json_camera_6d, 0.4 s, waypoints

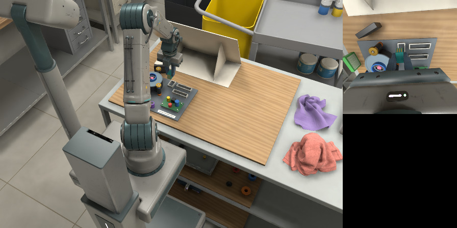R -5 -199 1571, 2 64 77, 90 32 -29, 19. Base. Camera 1180, -3 -64 -77
{"arm": {"position": [-0.005, -0.199, 1.571], "rotation": [0.433, -0.697, 0.571, 0.901, 0.320, -0.293], "gripper": 0.019}, "base": [0.000, 0.000, 0.000]}

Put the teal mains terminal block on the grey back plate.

{"arm": {"position": [0.001, -0.177, 1.591], "rotation": [0.465, -0.689, 0.556, 0.885, 0.340, -0.318], "gripper": 0.010}, "base": [0.000, 0.000, 0.000]}
